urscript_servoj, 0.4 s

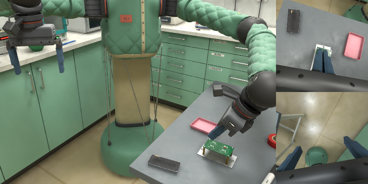R joints 100 49 -89 90 -84 98 -139, 853 -331 268, 0 0 -100, 0 -100 0, 110. L joints 84 26 -87 55 115 -95 -101, 967 163 82, -35 -37 -86, -77 64 3, 2. Torso joints 613. Camera 1518 -115 518, -89 9 -45, 10 99 -1
servoj([1.7466, 0.8625, -1.5577, 1.5781, -1.4618, 1.7101, -2.4173]) # right
rq_move(0) # right
servoj([1.4734, 0.4538, -1.5131, 0.9518, 2.0020, -1.6562, -1.7543]) # left
rq_move(250) # left
set_torso([0.613])

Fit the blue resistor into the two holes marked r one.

servoj([1.4707, 0.4434, -1.5170, 0.9371, 1.9926, -1.6610, -1.7657]) # left
rq_move(248) # left
